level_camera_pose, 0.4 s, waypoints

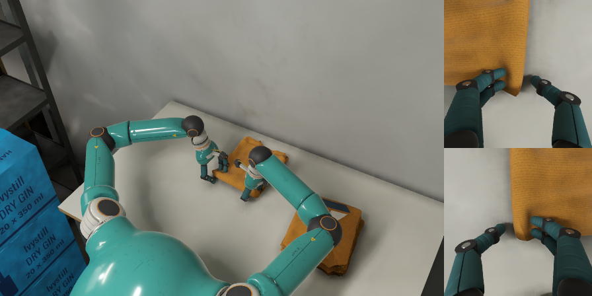R 38 1304 1126, -11 96 27, 57 -16 80, 41, tips 0 -30 145, 12 29 147, -12 29 146. L -78 1304 1213, 29 96 -1, -58 16 -80, 41, tips 0 30 146, 12 -28 147, -12 -29 146. Camera 1327, -3 70 72, 100 5 0
R509826531489596527557484580041t500500500i500500500m500500500 L481826553529596499442516420041t500500500i500500500m500500500

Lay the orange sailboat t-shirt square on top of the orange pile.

R510827532489596526557485580026t500509500i500490500m500493500 L481827554529596500442518420025t500492500i500510500m500508501
